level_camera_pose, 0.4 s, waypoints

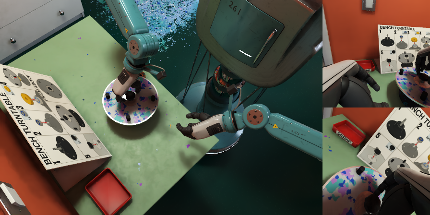R -75 784 399, 15 98 11, -82 18 -54, 26, tips 15 18 125, 15 75 125, 6 44 74. L 106 747 292, -50 71 50, 71 0 70, 17, tips 16 -25 124, 15 -70 126, 7 -44 74. Base. Camera 899, 4 91 41, 100 -4 0
R481696350515598511418518446026t500500500i500500500m500500500 L527687323450571550571500570017t500500500i500500500m500500500 B500500500

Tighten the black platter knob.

R481696350502599517491517402026t500499500m500500499 L526687323449571550570500571017 B501500500
